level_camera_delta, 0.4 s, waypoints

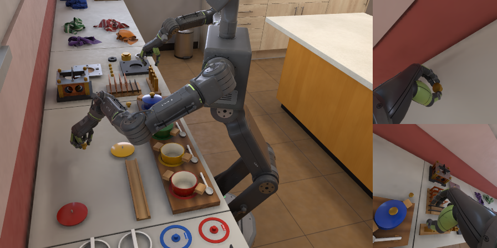R -154 708 1590, 1 100 -1, -100 1 10, 42, tips 15 18 124, 23 75 125, 6 76 125, -10 40 66, -22 39 60. L -397 871 1108, 0 100 0, 89 0 45, 19, tips 15 -29 124, 24 -63 125, 6 -63 125, -10 -42 56, -22 -42 51. Base. Camera 936, 2 56 83, 100 -4 0

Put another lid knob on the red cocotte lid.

R500500500500500500501t500500500i500501500m500501500r500500500l500500500 L527491372500451499485t502477492i498513496m499511495r500500500l500500500 B500500500
